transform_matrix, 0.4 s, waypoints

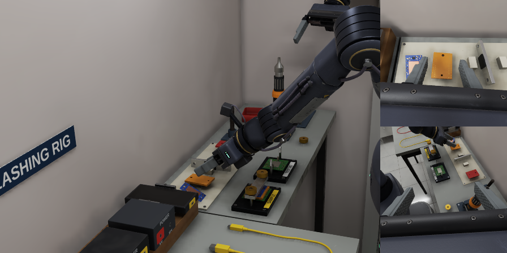R 360 -114 289, 23 78 -59, 96 -27 1, 110. L 540 291 59, 79 -8 -60, -10 -100 0, 56. Camera 69 1428 619, 38 -86 -35, -92 -39 -5
right matrix: 0.148 0.963 0.226 0.360 0.570 -0.270 0.776 -0.114 0.808 0.014 -0.589 0.289; gripper: 0.110
left matrix: 0.602 -0.097 0.793 0.540 -0.060 -0.995 -0.076 0.291 0.797 -0.001 -0.605 0.059; gripper: 0.056

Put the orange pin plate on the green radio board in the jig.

right matrix: 0.148 0.963 0.226 0.360 0.570 -0.270 0.776 -0.114 0.808 0.014 -0.588 0.289
left matrix: 0.603 -0.099 0.792 0.560 -0.061 -0.995 -0.078 0.290 0.796 -0.001 -0.606 0.030
